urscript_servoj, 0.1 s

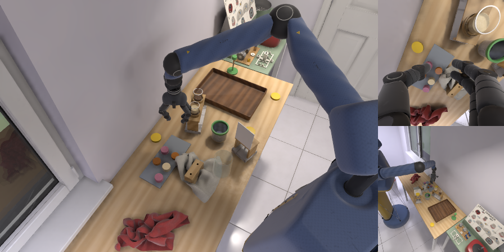R joints 110 13 -117 91 -68 19 -67, 806 32 206, -1 0 -100, -59 -81 0, 48, tips 0 -36 177, 15 34 178, -15 34 178. Torso joints 788. Base. Camera 26 481 1294, 51 -34 -79, -56 -83 0
servoj([1.9132, 0.2192, -2.0349, 1.5810, -1.1825, 0.3338, -1.1654])
rq_move(175)
set_thumb([0.000, -0.036, 0.177])
set_index([0.015, 0.034, 0.178])
set_middle([-0.015, 0.034, 0.178])
set_torso([0.788])
set_base([0.000, 0.000, 0.0000])

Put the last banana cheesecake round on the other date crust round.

servoj([1.8877, 0.1475, -2.0209, 1.5616, -1.1680, 0.3193, -1.1057])
set_base([0.000, 0.000, 0.0003])
